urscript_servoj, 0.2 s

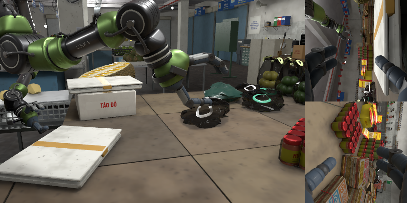R joints 37 26 83 18 -88 -39, 688 -531 271, 92 8 -37, 37 3 93, 65, tips 0 -41 145, 12 40 147, -12 40 147. L joints -100 -29 90 -73 -45 91, 204 -91 84, 59 -80 15, 21 -3 -98, 61, tips 0 40 146, 12 -38 147, -12 -38 147. Torso joints 622. Camera 416 -1054 380, 22 94 -25, 97 -23 0
servoj([0.6513, 0.4590, 1.4463, 0.3214, -1.5293, -0.6888]) # right
rq_move(125) # right
set_thumb([0.000, -0.041, 0.145]) # right
set_index([0.012, 0.040, 0.147]) # right
set_middle([-0.012, 0.040, 0.147]) # right
servoj([-1.7422, -0.5062, 1.5771, -1.2807, -0.7917, 1.5892]) # left
rq_move(132) # left
set_thumb([0.000, 0.040, 0.146]) # left
set_index([0.012, -0.038, 0.147]) # left
set_middle([-0.012, -0.038, 0.147]) # left
set_torso([0.622])

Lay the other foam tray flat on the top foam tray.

rq_move(124) # right
set_thumb([0.000, -0.041, 0.146]) # right
set_index([0.012, 0.041, 0.147]) # right
set_middle([-0.012, 0.041, 0.147]) # right
servoj([-1.6292, -0.3899, 1.3748, -1.4754, -0.5343, 1.6481]) # left
rq_move(125) # left
set_thumb([0.000, 0.041, 0.146]) # left
set_index([0.012, -0.040, 0.147]) # left
set_middle([-0.012, -0.040, 0.147]) # left
